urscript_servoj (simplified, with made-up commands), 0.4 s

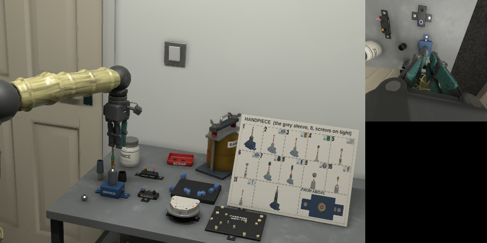R joints 144 46 52 111 -55 -84 85, 640 -226 211, 0 0 -100, -57 -82 0, 11. Torso joints 510. Base. Camera 562 -1902 896, 17 93 -34, 99 -16 5
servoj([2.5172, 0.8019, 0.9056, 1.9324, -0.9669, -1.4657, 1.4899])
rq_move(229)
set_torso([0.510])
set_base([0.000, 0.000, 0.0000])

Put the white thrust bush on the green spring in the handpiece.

servoj([2.4985, 0.8082, 0.8847, 1.9601, -0.9943, -1.4258, 1.5011])
rq_move(236)
set_base([0.000, 0.000, 0.0004])
